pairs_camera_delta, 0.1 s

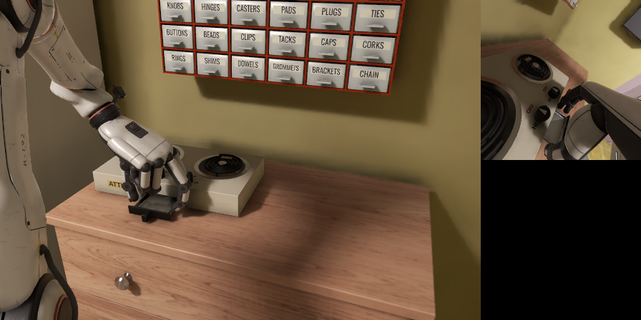R -186 83 910, 1 90 43, 95 12 -28, 88, tips 22 12 177, 34 121 178, 9 121 178, -14 60 79, -31 59 72. Base. Camera 505, 0 -90 -43

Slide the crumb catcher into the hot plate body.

position x=+6 y=-8 z=-23 thumb thumb_x=+0 thumb_y=+0 thumb_z=+0 index index_x=+0 index_y=+0 index_z=+0 middle middle_x=+0 middle_y=+0 middle_z=+0 ring ring_x=+1 ring_y=-3 ring_z=+6 little little_x=+1 little_y=-2 little_z=+7
